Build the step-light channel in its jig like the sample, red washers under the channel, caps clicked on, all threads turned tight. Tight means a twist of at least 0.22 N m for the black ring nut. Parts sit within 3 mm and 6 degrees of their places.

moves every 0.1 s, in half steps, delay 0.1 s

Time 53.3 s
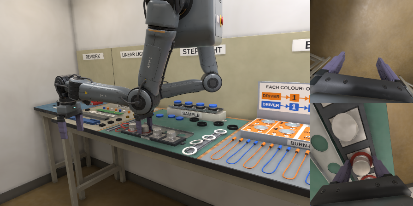C512 R481603567500600500424500434062e571539560 L408578498500600500464500407094e489536460

hold
R500500500
hold
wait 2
R500488500
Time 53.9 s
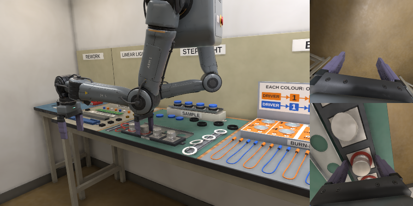C512 R481604567500600500424500434079e571539560 L408578498500600500464500407094e489536460

R500474500
R499456503
R494444507
R481456526502504504500
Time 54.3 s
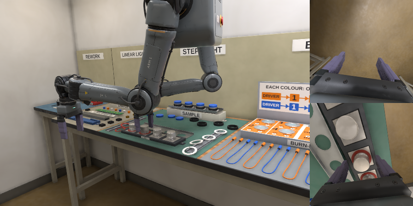C512 R481598567500600500425500434079e571539561 L408578498500600500464500407094e489536460

R463478551503508507500
R445494574507514510500
R432498593507518512500
R427498602508518514500
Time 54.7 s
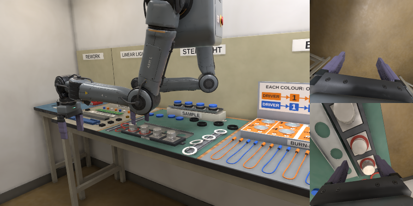C512 R474592578495600503421498439079e566540563 L408578498500600500464500407094e489536460

R425498603510516513500
R431500598510516513500
R438500588510516513500
R457504560506510508500
